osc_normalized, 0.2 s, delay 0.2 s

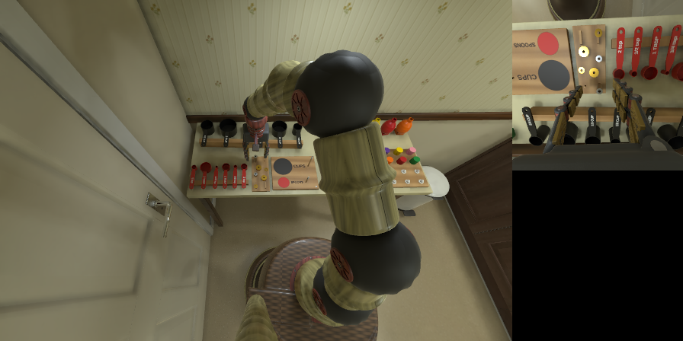R 520 243 93, -2 -1 -100, -12 99 -1, 64. Camera 43 202 866, 46 4 -89, 10 -100 0

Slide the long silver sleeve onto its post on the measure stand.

[0.016, 0.005, 0.000, 0.000, 0.000, 0.000, 0.56]
